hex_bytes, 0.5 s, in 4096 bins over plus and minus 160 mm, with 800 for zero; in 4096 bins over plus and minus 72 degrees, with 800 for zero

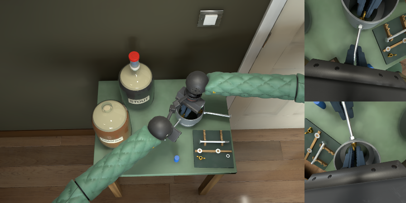R 140 1197 539, -14 98 -16, -77 -1 63, 9. L 80 1210 465, 26 91 32, 78 0 -63, 8. Base. Camera 1297, 0 90 44, 100 0 0

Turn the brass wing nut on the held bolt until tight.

80B8C67C2800800800E9C800800800800800800FFF800800800
